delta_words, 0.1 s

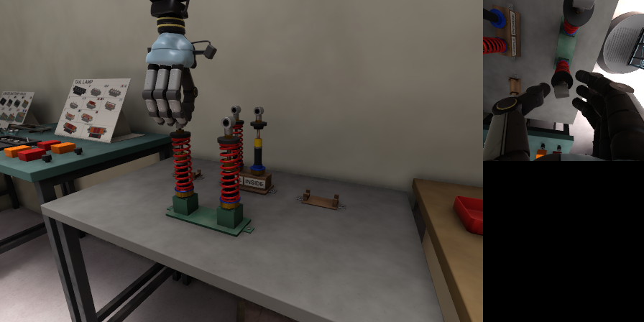R -154 72 611, 0 100 0, -31 0 -95, 49, tips 0 -37 176, 30 30 178, 0 35 178, -30 30 178. Camera 343, 0 30 95, 100 0 0

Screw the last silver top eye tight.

R right 0 ccw 13 close 5t500503500i500501500m500497500r500501500
